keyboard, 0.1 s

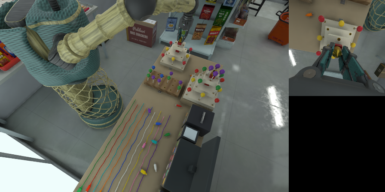R 291 654 899, 0 100 0, -85 0 52, 24. Base. Camera 1704, 2 86 51, 100 -2 0

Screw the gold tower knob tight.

> e4 x3
